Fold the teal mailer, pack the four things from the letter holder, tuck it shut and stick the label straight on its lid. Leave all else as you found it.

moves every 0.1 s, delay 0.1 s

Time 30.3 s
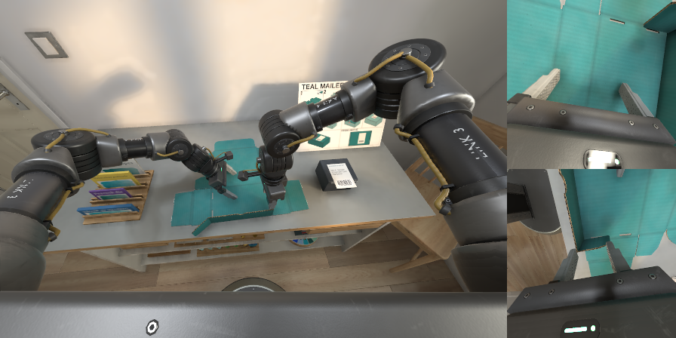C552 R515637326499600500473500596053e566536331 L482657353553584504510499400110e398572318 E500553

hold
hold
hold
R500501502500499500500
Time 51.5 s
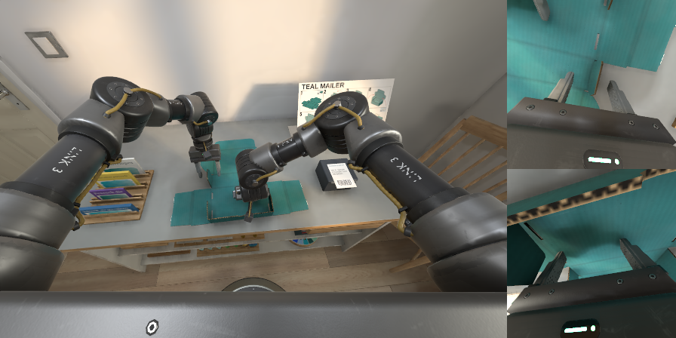C552 R498658342495591541401500487100e549558329 L456650360504595469401500486063e433551331 E500553

hold
L500501501500500500497
L500501502
L500501502500500500497
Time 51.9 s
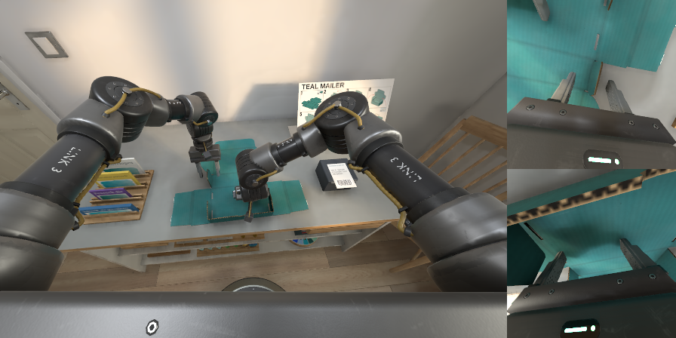C552 R498658342495591541401500487100e549558329 L456650359504595469401500486057e433551331 E500553

hold
L500501501499500500497
hold
L500501501500500500497
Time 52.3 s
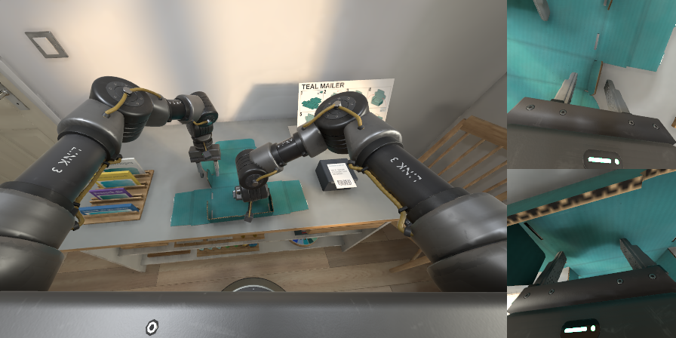C552 R498658342495591541401500487100e549558329 L456650360504595469401500486051e433551331 E500553

hold
L500501502500500500497
hold
L501502501500500500497
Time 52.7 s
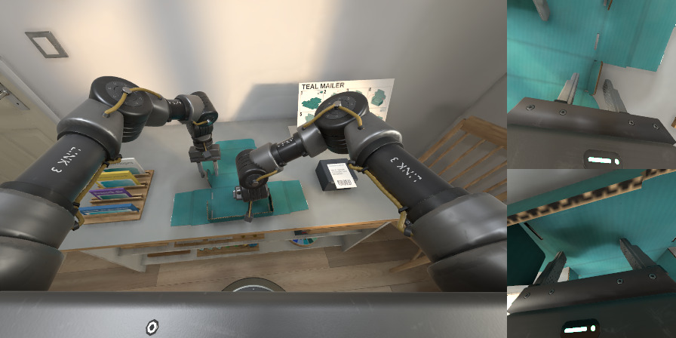C552 R498658342495591541401500487100e549558329 L456650360504595469401500486045e433551331 E500553

hold
L500501501500500500497
hold
L500501502499500500497
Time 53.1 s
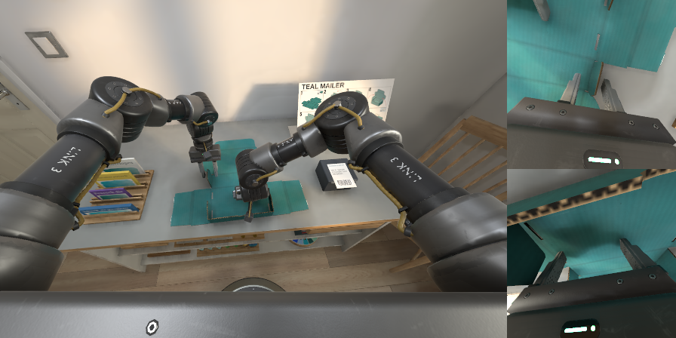C552 R498658342495591541401500487100e549558329 L457650359504595470401500486039e433551331 E500553

hold
L500501501500500500497
hold
L500501501500500500497
